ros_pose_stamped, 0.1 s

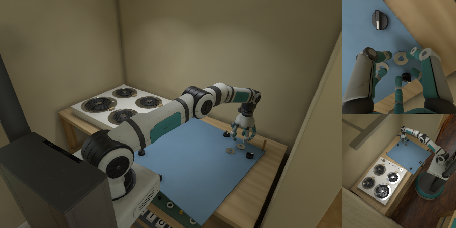R 768 -241 73, 0 0 -100, -35 -94 0, 62, tips 0 -39 147, 37 -12 146, 23 31 146, -23 31 146, -37 -12 146. Base. Camera -222 -376 761, 74 44 -51, 52 -85 2
pose: {position: {x: 0.7680, y: -0.2410, z: 0.0733}, orientation: {x: -0.984, y: 0.180, z: 0.001, w: 0.001}}
gripper: {position: 0.0615}
thumb: {thumb_x: 0.0000, thumb_y: -0.0389, thumb_z: 0.1466}
index: {index_x: 0.0372, index_y: -0.0122, index_z: 0.1464}
middle: {middle_x: 0.0226, middle_y: 0.0313, middle_z: 0.1464}
ring: {ring_x: -0.0232, ring_y: 0.0311, ring_z: 0.1462}
little: {little_x: -0.0371, little_y: -0.0121, little_z: 0.1464}
base: {forward: 0.0000, left: 0.0000, turn_left: 0.000}

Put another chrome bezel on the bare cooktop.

pose: {position: {x: 0.7677, y: -0.2414, z: 0.0702}, orientation: {x: -0.984, y: 0.180, z: 0.001, w: 0.001}}
gripper: {position: 0.0616}
thumb: {thumb_x: 0.0000, thumb_y: -0.0393, thumb_z: 0.1466}
index: {index_x: 0.0373, index_y: -0.0123, index_z: 0.1464}
middle: {middle_x: 0.0224, middle_y: 0.0312, middle_z: 0.1463}
ring: {ring_x: -0.0233, ring_y: 0.0311, ring_z: 0.1462}
little: {little_x: -0.0373, little_y: -0.0121, little_z: 0.1464}
base: {forward: 0.0000, left: 0.0002, turn_left: 0.000}
